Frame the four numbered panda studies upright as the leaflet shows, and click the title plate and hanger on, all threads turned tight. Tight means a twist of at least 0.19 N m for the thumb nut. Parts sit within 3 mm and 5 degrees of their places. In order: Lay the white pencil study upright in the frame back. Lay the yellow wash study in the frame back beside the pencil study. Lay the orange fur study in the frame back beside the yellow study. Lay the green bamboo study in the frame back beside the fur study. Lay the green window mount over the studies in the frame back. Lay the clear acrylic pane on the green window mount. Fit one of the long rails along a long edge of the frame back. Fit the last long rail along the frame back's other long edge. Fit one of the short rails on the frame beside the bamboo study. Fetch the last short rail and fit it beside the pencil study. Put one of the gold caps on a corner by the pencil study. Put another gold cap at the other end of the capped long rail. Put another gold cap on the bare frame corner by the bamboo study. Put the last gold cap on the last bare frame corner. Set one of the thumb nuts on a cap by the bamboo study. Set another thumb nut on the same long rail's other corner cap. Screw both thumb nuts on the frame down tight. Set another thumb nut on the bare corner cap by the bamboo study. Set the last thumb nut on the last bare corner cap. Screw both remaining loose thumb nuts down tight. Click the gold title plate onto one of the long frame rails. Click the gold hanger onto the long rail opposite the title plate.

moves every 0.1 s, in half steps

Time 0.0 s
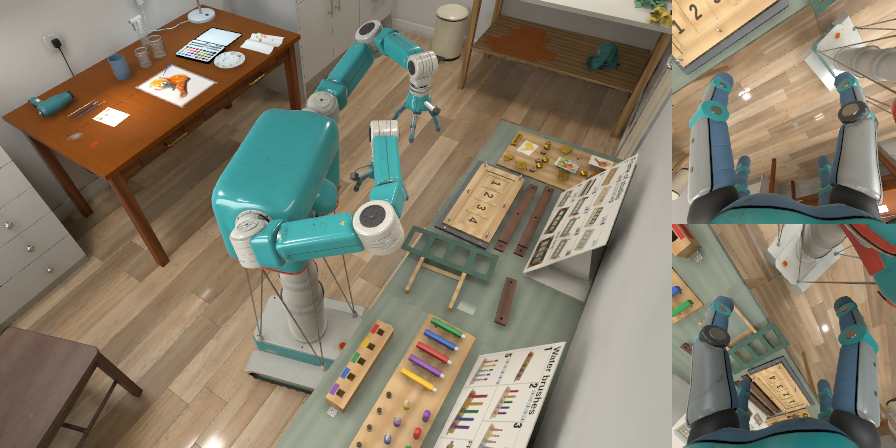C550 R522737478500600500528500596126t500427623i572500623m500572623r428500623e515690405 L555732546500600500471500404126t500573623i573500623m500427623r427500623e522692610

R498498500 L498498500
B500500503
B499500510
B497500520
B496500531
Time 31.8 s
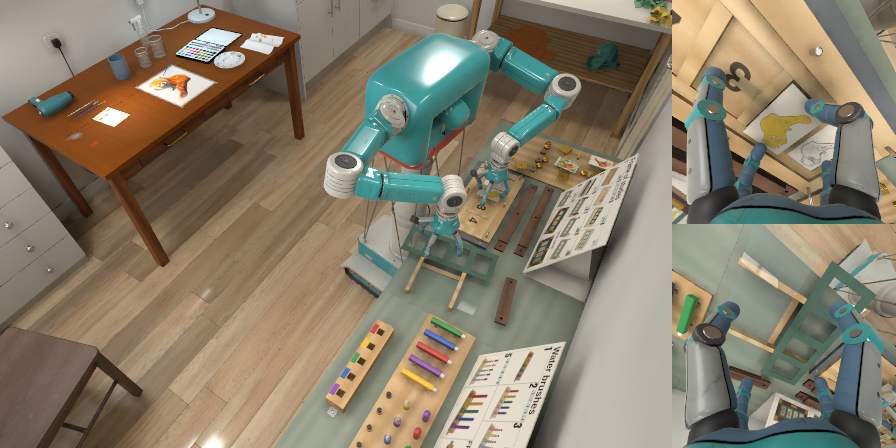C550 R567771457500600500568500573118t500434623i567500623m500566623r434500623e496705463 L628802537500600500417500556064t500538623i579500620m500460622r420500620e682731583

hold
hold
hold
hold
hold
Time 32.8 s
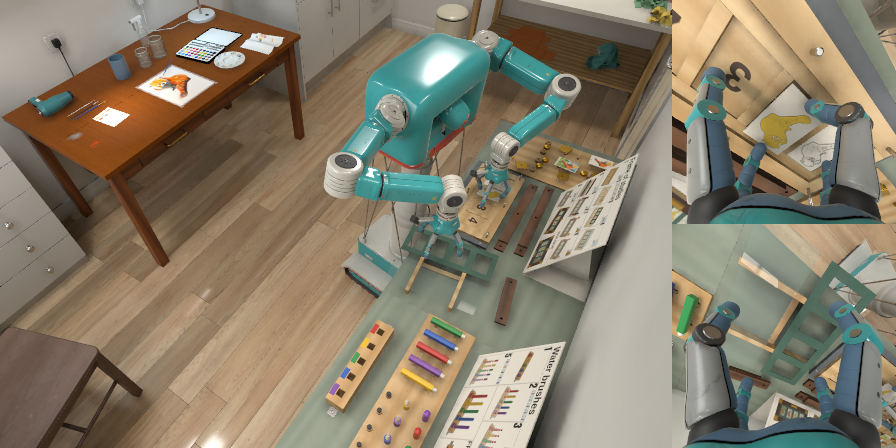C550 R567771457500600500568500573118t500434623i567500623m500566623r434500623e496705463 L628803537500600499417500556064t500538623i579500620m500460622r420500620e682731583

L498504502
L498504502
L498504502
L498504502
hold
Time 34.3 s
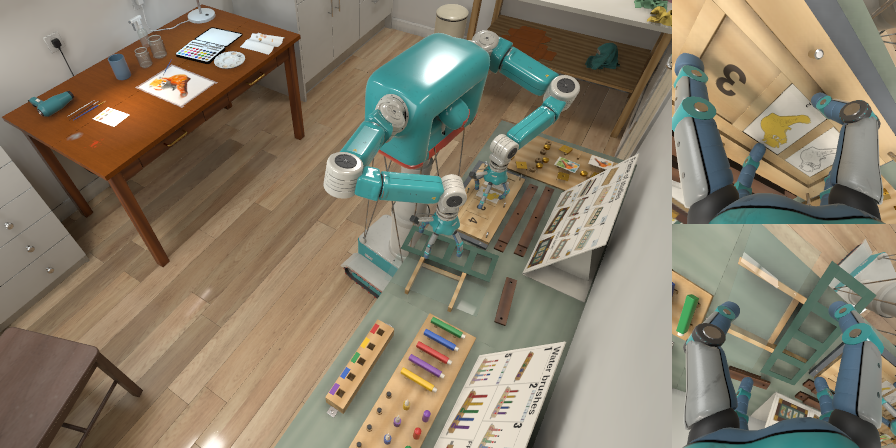C550 R567771458500600500568500573118t500434623i567500623m500566623r434500623e496705463 L628805537500600500417500556076t500547623i594500610m500457623r408500612e682732583

Lm500490500
Lm500492500
hold
hold
Lm500498501
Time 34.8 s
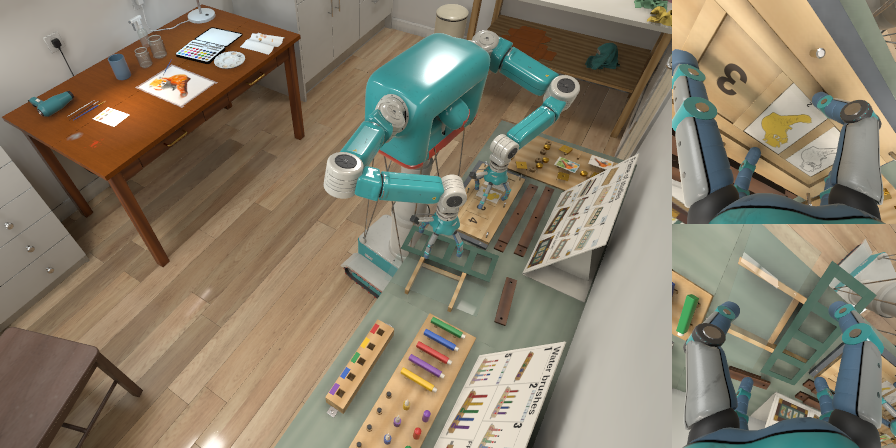C550 R567771458500600500568500573118t500434623i567500623m500566623r434500623e496705463 L628805537500600500417500556085t500547623i596500609m500450623r408500612e682732583

Lm500499501
hold
L500492500t500502500m500498500
L500484500
L500468502m500501500
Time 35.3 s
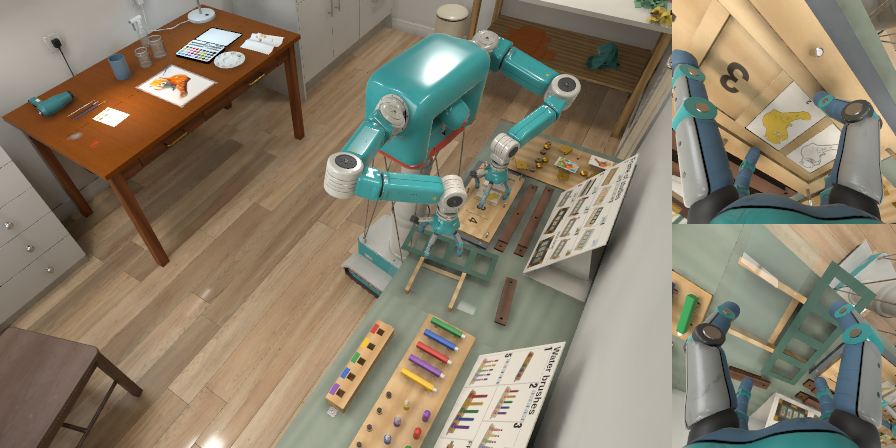C550 R567771457500600500568500573118t500434623i567500623m500566623r434500623e496705463 L628802537500600500417500556087t500549623i596500609m500448623r408500612e682731583

L500452502
L510448506500494500500m500502500
L528458512500486500500
R500498502 L552472523500476500500t500492500m500508500
L576486535500466500500t500499500m500503500
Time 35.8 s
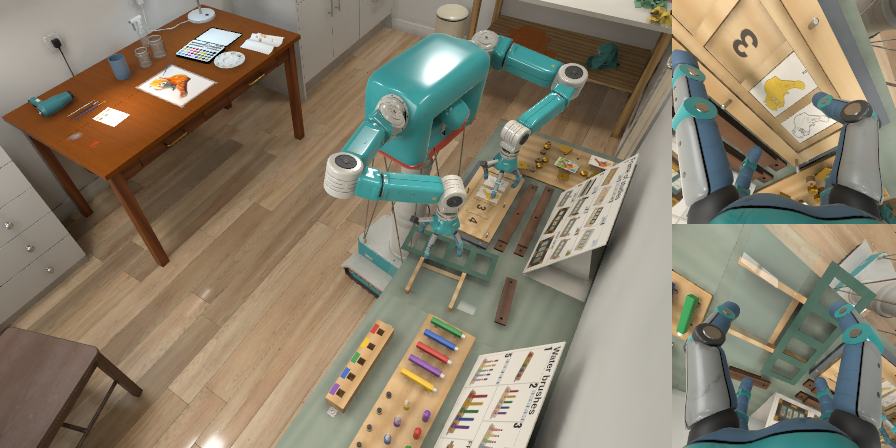C550 R567771457500600500568500573118t500434623i567500623m500566623r434500623e496705463 L637792541500600500410500544079t500546623i596500609m500453623r408500612e687725588

L590494541500458500500t500495500i498500502m500508500r498500498
L594496543500456498500t500496500i500500499m500505500r496500496
L592498543502458500500m500505500
L592498541502458500500t500499500i501500499m500502500
L592498541500456500500t500495500i501500499m500508499r497500497
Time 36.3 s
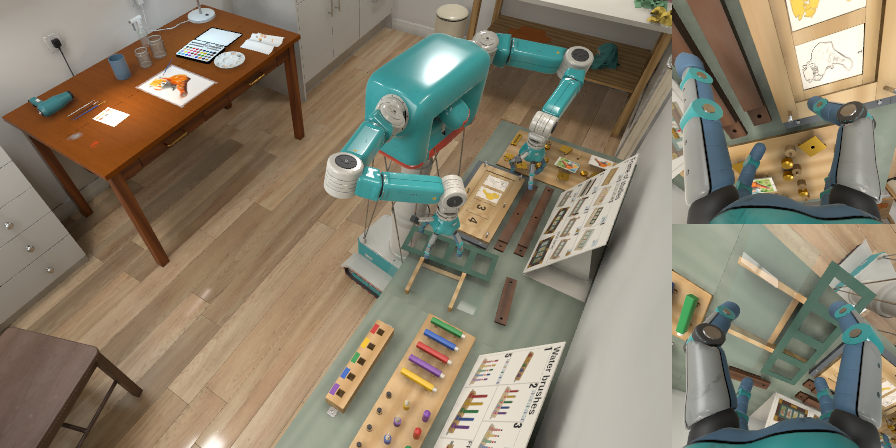C550 R567771458500600500568500573118t500434623i567500623m500566623r434500623e496705463 L663792552500600500400500504069t500542623i594500611m500459623r408500612e699722610

L594496541500456498500t500498500i503500498m500501500r496500496
L594496539500458498500t500496499i502500498m500505499r497500497
L596496535500460500500t500501500i502500498m500498500
L598498533500462500500t500501500e505484556
L598498529500466498500i501500499
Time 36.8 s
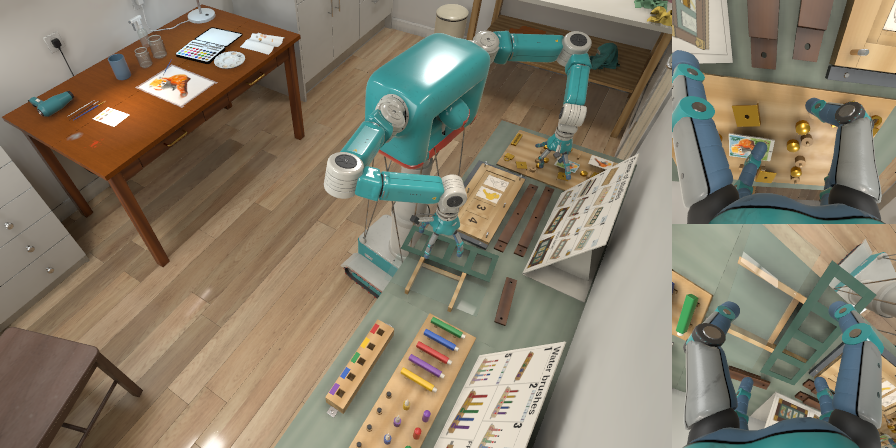C550 R567771458500600500568500573118t500434623i567500623m500566623r434500623e496705463 L689792562500600500406500466065t500539623i596500609m500461623r408500612e702719630

L598496527500466498500
L598496527500466500500
L598498527500464500500
L598498527500464498500
L598496527500466498500
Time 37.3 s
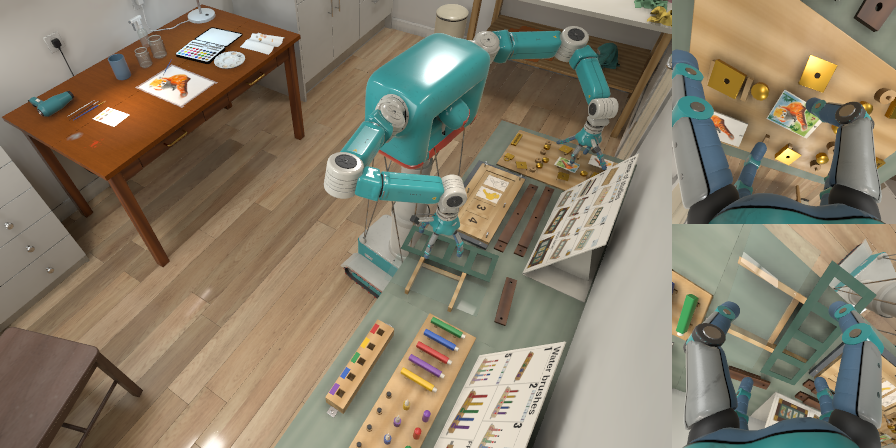C550 R567771458500600500568500573118t500434623i567500623m500566623r434500623e496705463 L717792569500600500423500437066t500540623i596500609m500461623r408500613e702718637

L596496527500466500500
L594498527500466498500
L588498525500468498500
L570496519500476498500
L540498510500486498500
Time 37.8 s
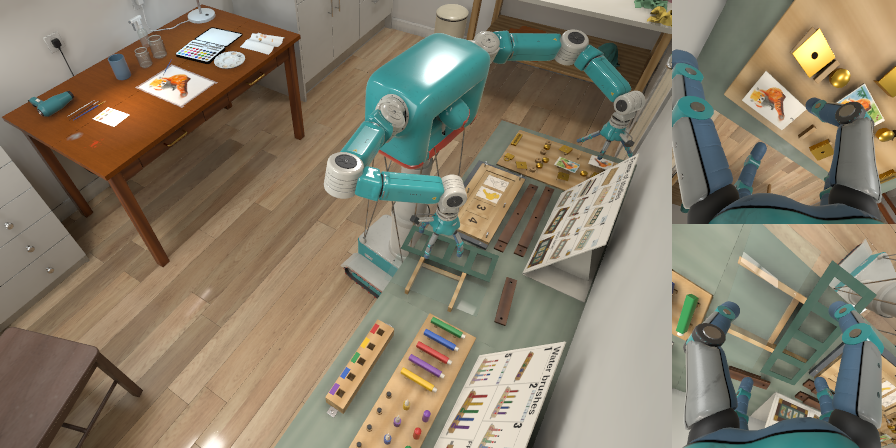C550 R567771458500600500568500573118t500434623i567500623m500566623r434500623e496705463 L740792575500600500443500418066t500540623i596500609m500461623r408500613e702720635

L518500506500494498500
L506500504
L500500502500500500500
L498500500
hold
hold
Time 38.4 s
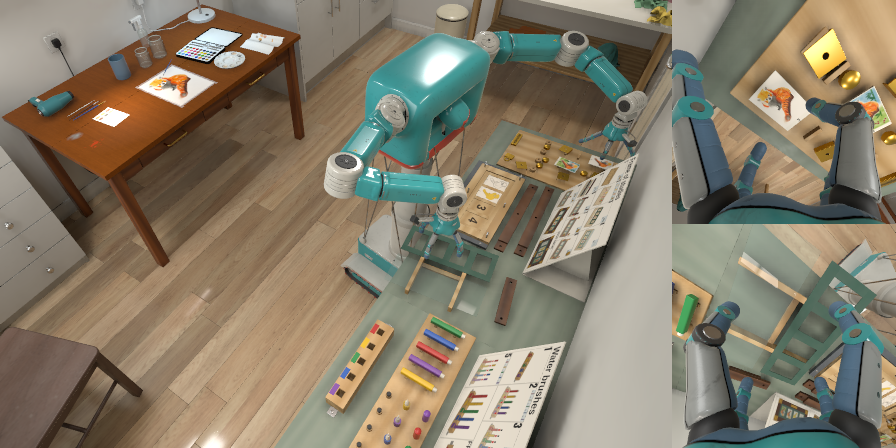C550 R567771458500600500568500573118t500434623i567500623m500566623r434500623e496705463 L741792575500600500444500417066t500540623i596500609m500461623r408500613e702721635

L498508500
L498518500
L498532498
L498540498
L498536500
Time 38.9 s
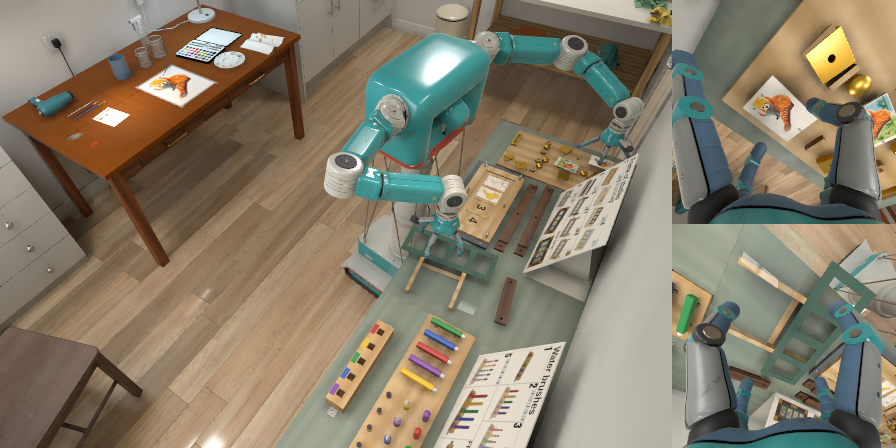C550 R567771458500600500568500573118t500434623i567500623m500566623r434500623e496705463 L741799575500600500444500417066t500540623i596500609m500461623r408500613e702725633

L498528500
L500516502
L500506500
hold
hold
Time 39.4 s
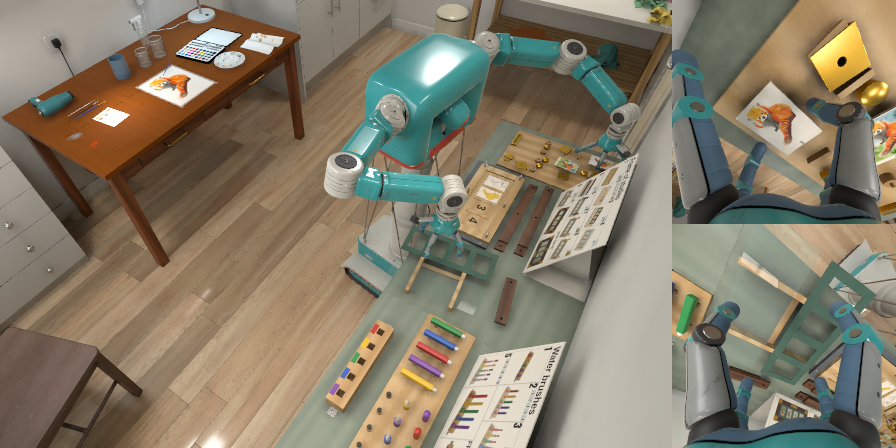C550 R567771458500600500568500573118t500434623i567500623m500566623r434500623e496705463 L741804574500600500444500417066t500540623i596500609m500461623r408500613e702728632

L498498502t500496500m500504500r495500496
Lm500505500
Lt500495500
Lt500495500m500505500
Lt500495500m500505500
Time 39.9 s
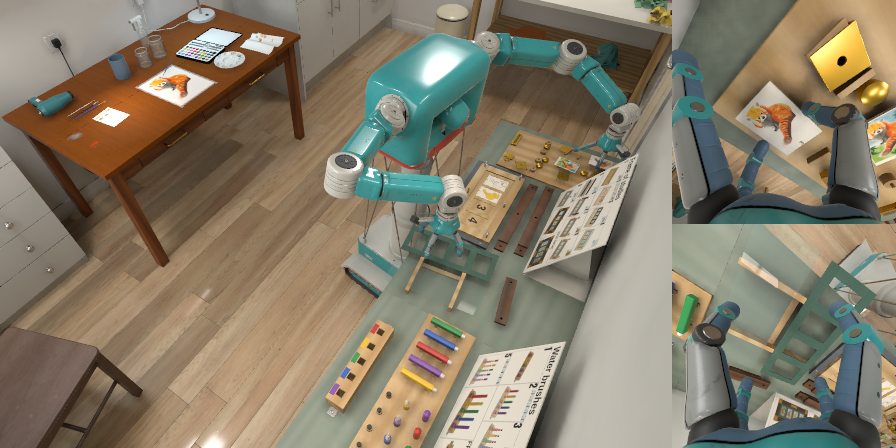C550 R567771458500600500568500573118t500434623i567500623m500566623r434500623e496705463 L741804574500600500444500417054t500533623i596500609m500466623r404500609e702728632

Lt500496500m500505500
Lt500499500m500502500
Lt500495499i497500503m500507498r501500501
Lt500494498i495500504m500509497r504500504
Lt500493498i495500504m500510497r506500505
Li495500504m500508498r506500505
Li495500504m500507499r505500504
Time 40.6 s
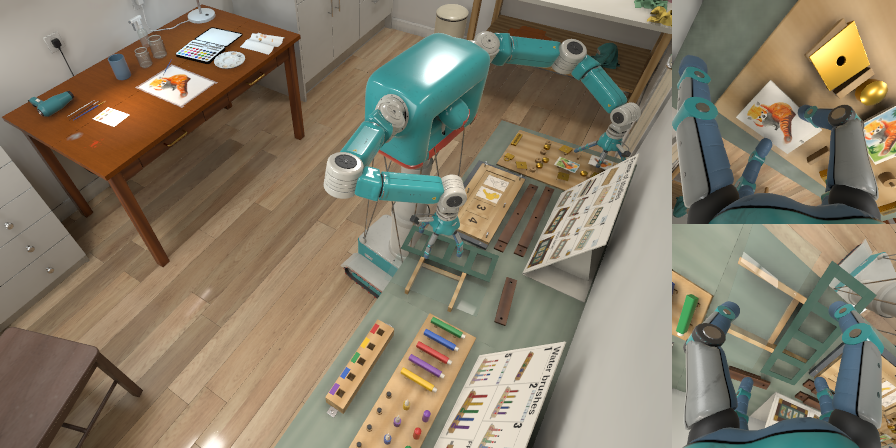C550 R567771458500600500568500573118t500434623i567500623m500566623r434500623e496705463 L741804575500600500444500417043t500528622i591500613m500472622r409500613e702727632

Li495500504r504500503
Li494500504
L498500500
L498498500
L498496500i498500501r501500501
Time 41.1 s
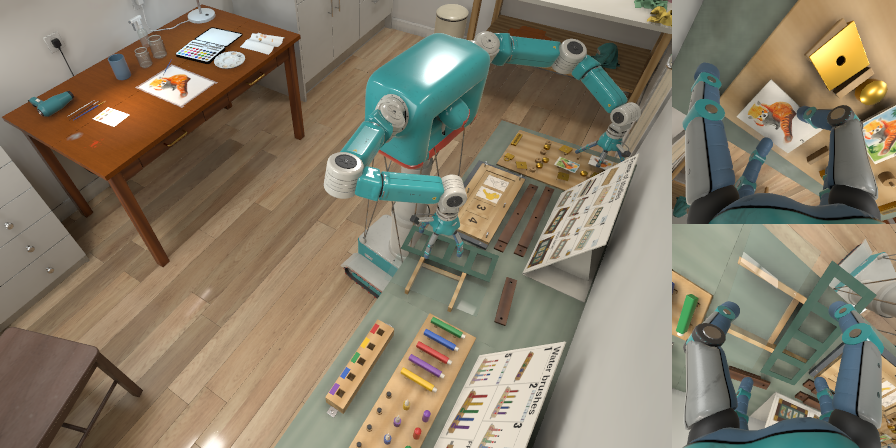C550 R567771458500600500568500573118t500434623i567500623m500566623r434500623e496705463 L741804575500600500444500417042t500528622i584500618m500472622r413500616e702727632

L500488500i498500501
L500474500
L496462500i497500501
L484456496
L466460490
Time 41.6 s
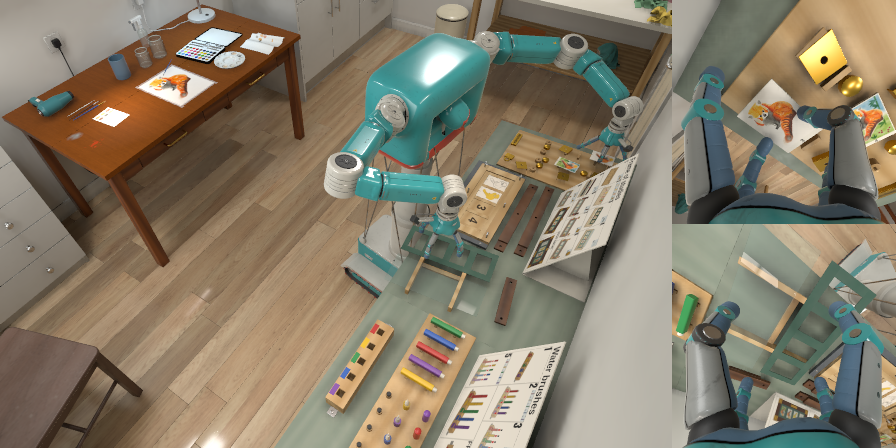C550 R567771458500600500568500573118t500434623i567500623m500566623r434500623e496705463 L739797574500600500444500417042t500528622i580500620m500472622r414500617e702724634

L436474479
L412488471e500478508
L400496467e500484500
L398496467
L396498467
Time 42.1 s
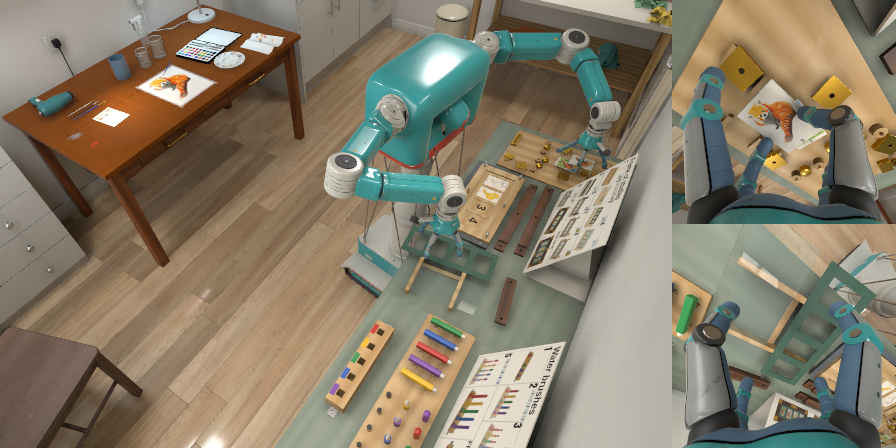C550 R567771458500600500568500573118t500434623i567500623m500566623r434500623e496705463 L717794566501600500444501417042t500528622i580500620m500472622r414500617e702719635

L396498465
L398498465
L398496465500500502500
L398498467
L396498465
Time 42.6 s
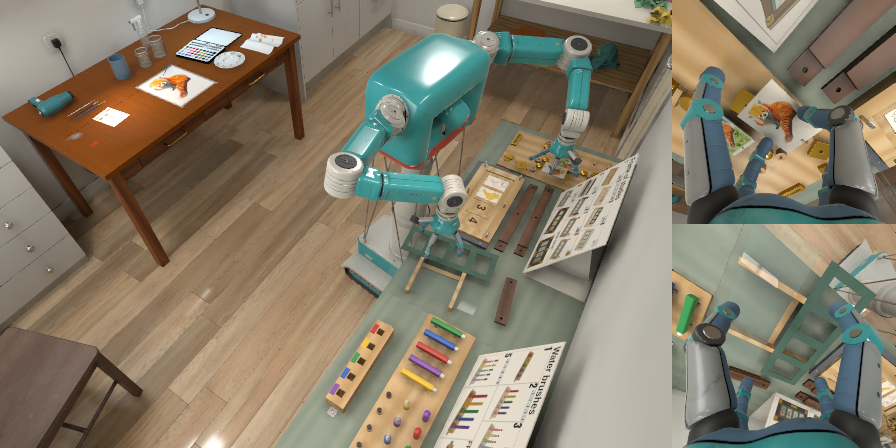C550 R567771458500600500568500573118t500434623i567500623m500566623r434500623e496705463 L688794557500600500444500417042t500528622i580500620m500472622r414500617e702721625

L398496465
L400496463
L402498459e481510426
L404498453e475508420
L404498451e467512416
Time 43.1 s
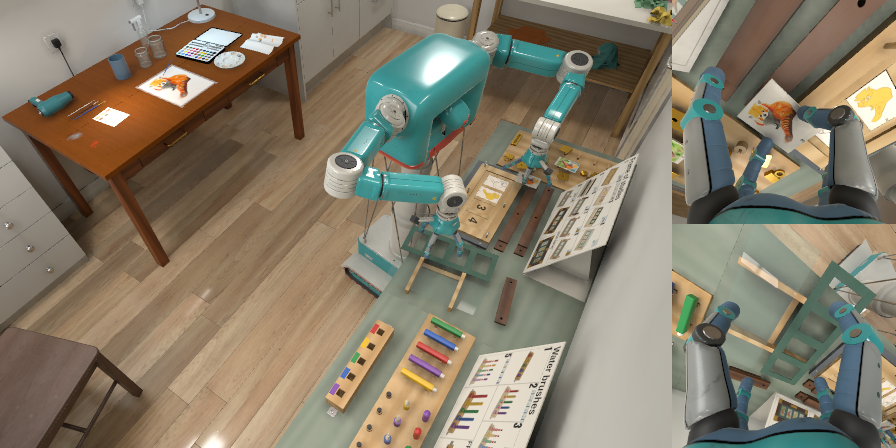C550 R567771458500600500568500573118t500434623i567500623m500566623r434500623e496705463 L659794544500600500444500417042t500528622i580500620m500472622r414500617e697724606

L404498453e461514418
L402496451
L404496451498500500500
L404498451
L404498453
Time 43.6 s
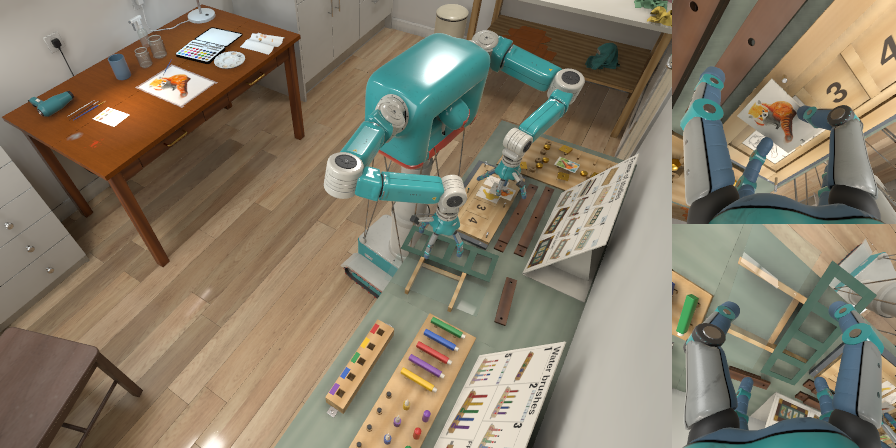C550 R567771458500600500568500573118t500434623i567500623m500566623r434500623e496705463 L632794531500600500444500417042t500528622i580500620m500472622r414500617e684727584

L408500455
L422506459
L446522473
L472534488
L490532496
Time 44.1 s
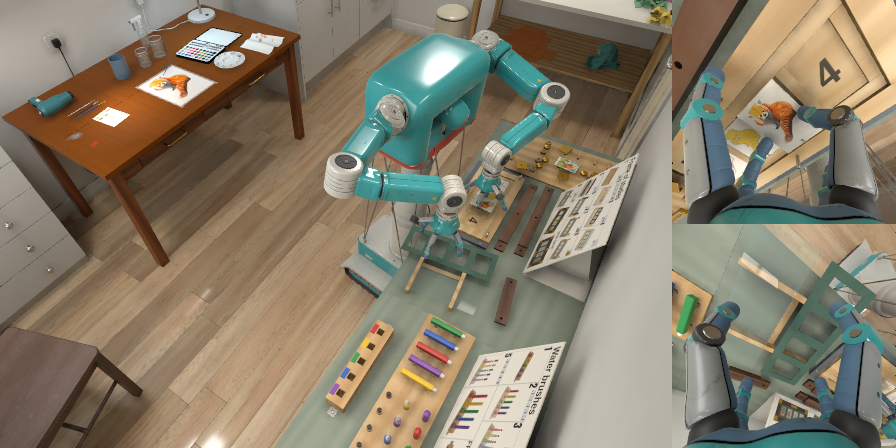C550 R567771458500600500568500573118t500434623i567500623m500566623r434500623e496705463 L617800523500600500444500417042t500528622i580500620m500472622r414500617e670732571

L498524500
L500512502
hold
hold
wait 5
L498498502500500498500
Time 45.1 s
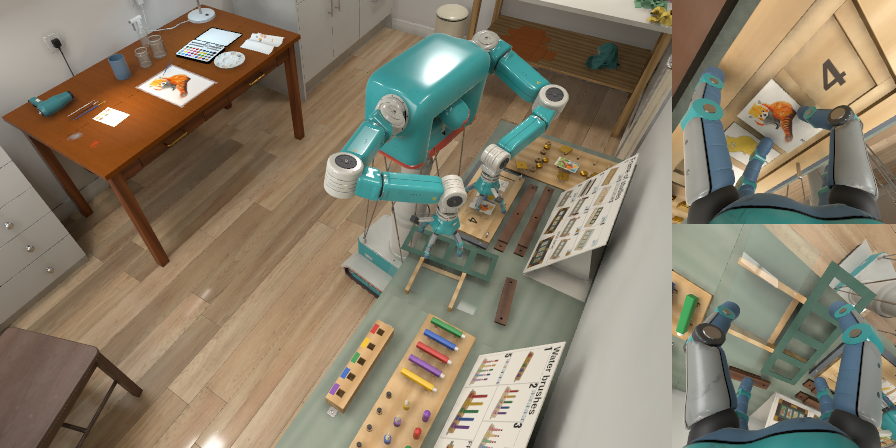C550 R567771458500600500568500573118t500434623i567500623m500566623r434500623e496705463 L617802523500600500444500417042t500528622i580500620m500472622r414500617e669734572

L498500502
L498502504
L498506504498500498500
L500506504
L498506502
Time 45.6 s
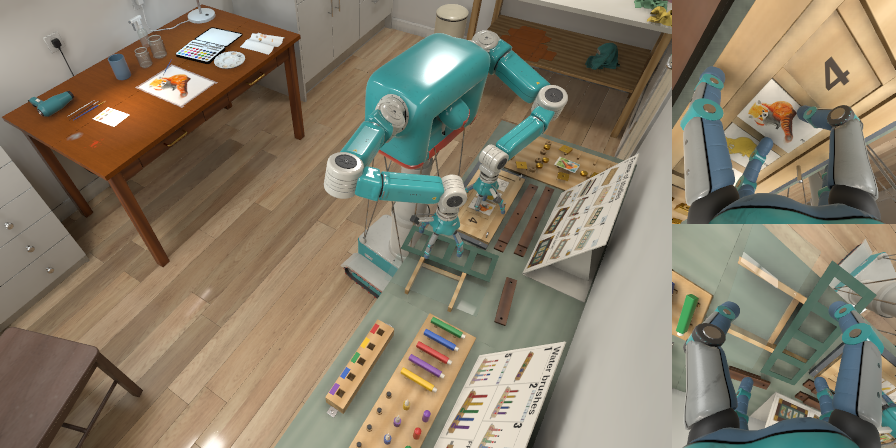C550 R567771458500600500568500573118t500434623i567500623m500566623r434500623e496705463 L617804523502600499444500417042t500528622i580500620m500472622r414500617e669734571

hold
L498502502
L500500502
hold
hold
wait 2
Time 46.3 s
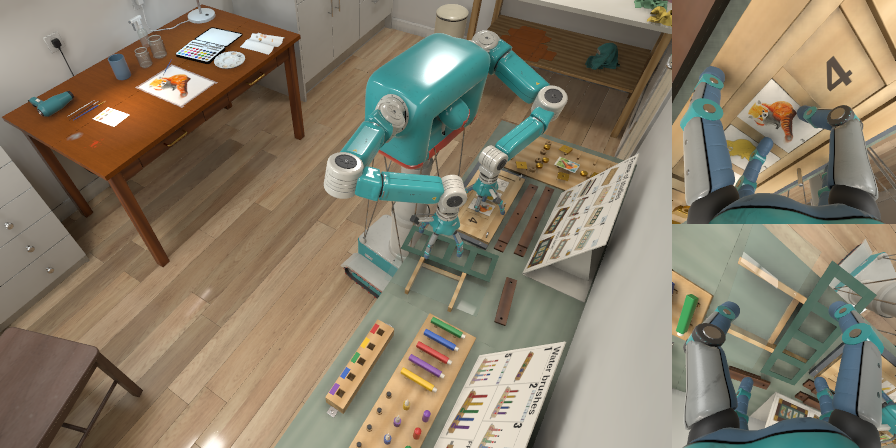C550 R567771458500600500568500573118t500434623i567500623m500566623r434500623e496705463 L617805524502600499444500417042t500528622i580500619m500473622r414500617e669735572

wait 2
Lt500498500i501500500m500503499r498500499
Lt500502500i507500496m500498500r496500497
Lt500507501i513500492m500493501r494500496
Lt500508501i513500491m500491501
Lt500509501i510500492m500490501
L500500502t500507501m500492501r495500495
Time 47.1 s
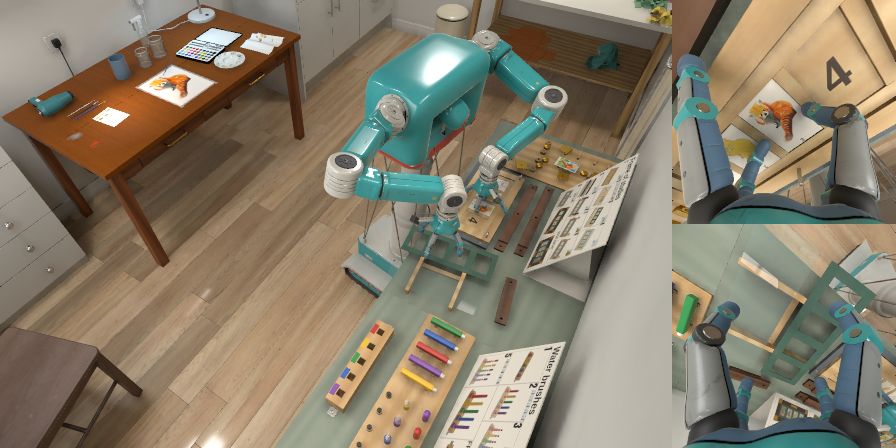C550 R567771458500600500568500573118t500434623i567500623m500566623r434500623e496705463 L617805524502600499444500417052t500533623i592500612m500468622r409500613e669735572

Lm500493501r495500495
hold
Lr497500498
Lr499500500
Lt500498500i500500501m500503500
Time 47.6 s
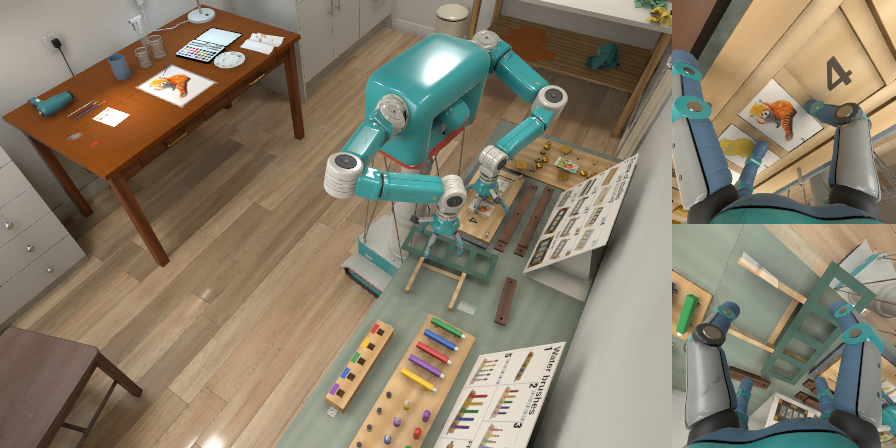C550 R567771458500600500568500573118t500434623i567500623m500566623r434500623e496705463 L617804524502600499444500417061t500538623i596500608m500463623r403500608e669734572

Lt500493499i497500503m500509499r504500503
Li495500504r506500505
Lt500494499i495500504
Lt500499500i495500504m500502500r505500504
Lt500501500i495500504m500498500r505500504
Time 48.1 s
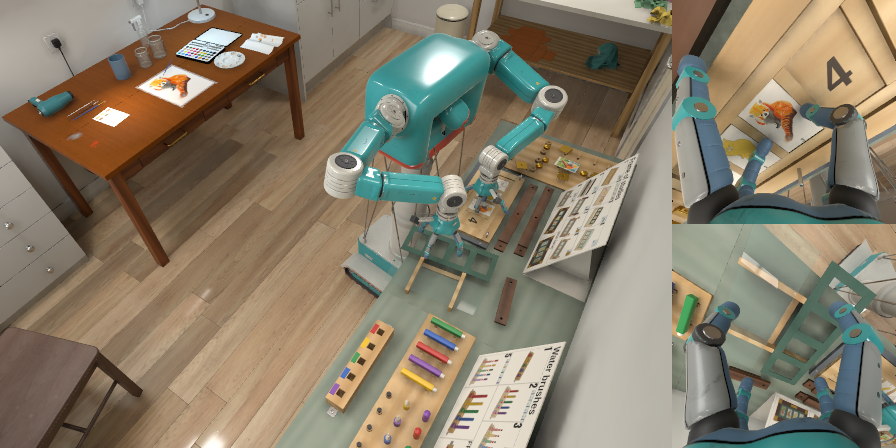C550 R567771458500600500568500573118t500434623i567500623m500566623r434500623e496705463 L617805524502600499444500417047t500532622i591500613m500471622r409500613e669735572

Li495500504r503500502
Lt500502501i498500501m500496501r501500500
L498494500i500500499r498500499
L498484500t500504501i504500497m500495501r495500496
L500468500t500506500i507500495m500493500r493500495
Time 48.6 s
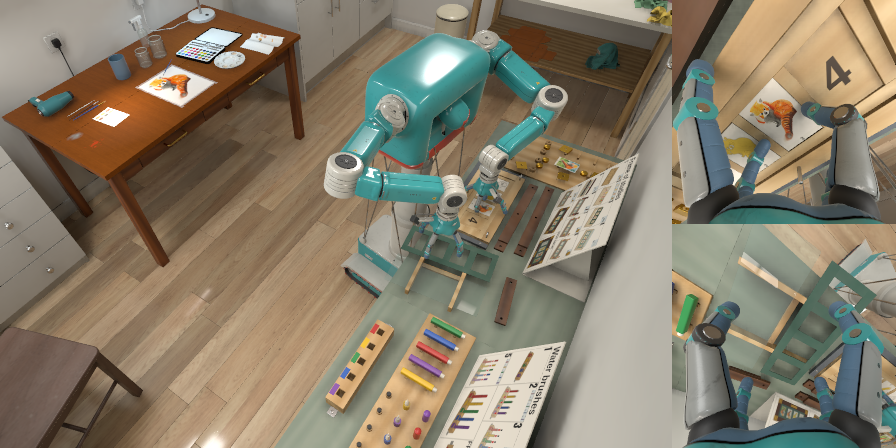C550 R567771458500600500568500573118t500434623i567500623m500566623r434500623e496705463 L617803524502600499444500417053t500534623i588500615m500467623r410500614e669734572

L502450502t500506500i507500495m500493500r494500495
L512446508i506500495
L532456518
L556472533500502500500
L578486543r499500499
